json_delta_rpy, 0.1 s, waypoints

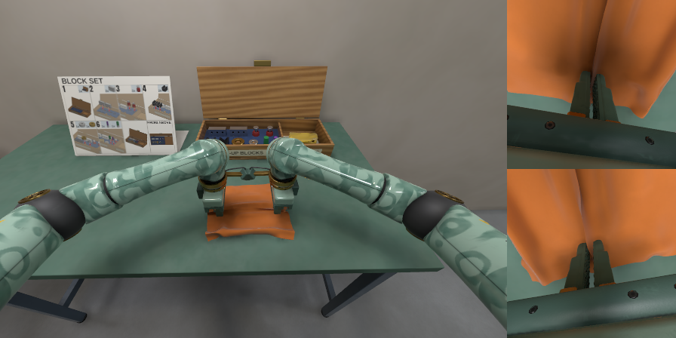R 491 -72 873, 1 1 -100, 100 5 1, 7. L 482 101 873, 0 1 -100, -100 -5 0, 8. Base. Head 0 43. Camera 164 0 1341, 73 0 -68, 0 -100 0

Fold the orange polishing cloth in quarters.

{"right": {"position": {"x": 0.1, "y": -0.1, "z": -2.1}, "rotation": {"roll": 0.1, "pitch": 0.4, "yaw": -0.2}, "grip": 0.02}, "left": {"position": {"x": 0.2, "y": 0.2, "z": -2.0}, "rotation": {"roll": 0.2, "pitch": 0.3, "yaw": -0.4}, "grip": 0.02}, "base": {"forward": -0.6, "left": 0.2, "turn_left": 0.0}, "head": {"pan": 0.8, "tilt": 0.0}}
